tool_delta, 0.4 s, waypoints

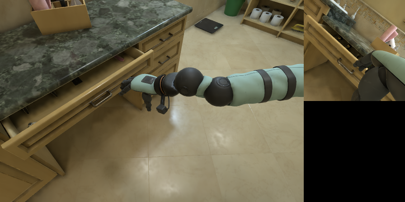R -55 478 372, -26 96 14, -84 -29 46, 96, tips 15 -12 123, 26 105 124, 5 106 126, -16 106 122, -40 102 103. Camera 602, 1 79 61, 100 -1 0

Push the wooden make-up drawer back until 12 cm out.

done
